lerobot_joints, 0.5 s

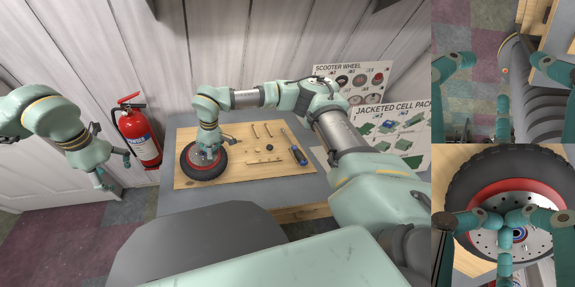R joints 88 25 -94 106 -126 104 121, 462 -75 77, 0 0 -100, -30 95 0, 5, tips 0 -9 134, 12 4 134, -7 7 133. L joints 99 54 -94 127 -119 108 -19, 393 241 149, 1 0 -100, 54 -84 0, 70, tips 0 43 147, 37 -21 147, -37 -21 147. Torso joints 389. Base. Head -13 49. Camera 102 -16 560, 63 -14 -76, -22 -98 0
{"right_j1.pos": 87.8, "right_j2.pos": 25.1, "right_j3.pos": -94.1, "right_j4.pos": 105.6, "right_j5.pos": -125.8, "right_j6.pos": 103.6, "right_j7.pos": 120.9, "right_grip.pos": 4, "right_thumb_x.pos": 0.0, "right_thumb_y.pos": -9.0, "right_thumb_z.pos": 134.1, "right_index_x.pos": 11.9, "right_index_y.pos": 4.3, "right_index_z.pos": 133.6, "right_middle_x.pos": -7.4, "right_middle_y.pos": 7.2, "right_middle_z.pos": 133.4, "left_j1.pos": 98.7, "left_j2.pos": 54.4, "left_j3.pos": -94.0, "left_j4.pos": 127.1, "left_j5.pos": -119.3, "left_j6.pos": 108.4, "left_j7.pos": -19.5, "left_grip.pos": 49, "left_thumb_x.pos": 0.0, "left_thumb_y.pos": 43.1, "left_thumb_z.pos": 146.6, "left_index_x.pos": 37.1, "left_index_y.pos": -21.4, "left_index_z.pos": 147.0, "left_middle_x.pos": -36.7, "left_middle_y.pos": -21.2, "left_middle_z.pos": 146.8, "t1.pos": 388.6, "forward.pos": 0.0, "left.pos": 0.0, "turn_left.pos": 0.0, "pan.pos": -12.6, "tilt.pos": 49.3}

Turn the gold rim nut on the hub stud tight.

{"right_j1.pos": 87.7, "right_j2.pos": 25.1, "right_j3.pos": -94.1, "right_j4.pos": 105.6, "right_j5.pos": -125.9, "right_j6.pos": 103.5, "right_j7.pos": 121.1, "right_grip.pos": 11, "right_thumb_x.pos": 0.0, "right_thumb_y.pos": -15.0, "right_thumb_z.pos": 134.1, "right_index_x.pos": 16.7, "right_index_y.pos": 7.1, "right_index_z.pos": 133.9, "right_middle_x.pos": -12.1, "right_middle_y.pos": 10.2, "right_middle_z.pos": 133.4, "left_j1.pos": 98.7, "left_j2.pos": 54.4, "left_j3.pos": -94.0, "left_j4.pos": 127.1, "left_j5.pos": -119.3, "left_j6.pos": 108.4, "left_j7.pos": -19.5, "left_grip.pos": 49, "left_thumb_x.pos": 0.0, "left_thumb_y.pos": 43.1, "left_thumb_z.pos": 146.6, "left_index_x.pos": 37.4, "left_index_y.pos": -21.5, "left_index_z.pos": 147.0, "left_middle_x.pos": -36.9, "left_middle_y.pos": -21.0, "left_middle_z.pos": 146.8, "t1.pos": 388.5, "forward.pos": 0.0, "left.pos": 0.0, "turn_left.pos": 0.0, "pan.pos": -12.6, "tilt.pos": 49.3}
